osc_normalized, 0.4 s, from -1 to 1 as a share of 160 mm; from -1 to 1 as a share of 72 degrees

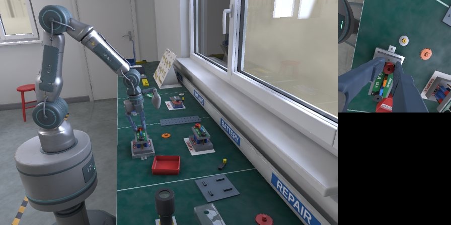R 434 57 94, 9 3 -100, 95 29 10, 24. Base. Camera 647 -1026 629, -7 92 -39, 100 5 -5

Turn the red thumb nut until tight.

[0.010, -0.036, 0.005, 0.007, 0.001, -0.403, 0.73, 0.000, 0.000, 0.000]
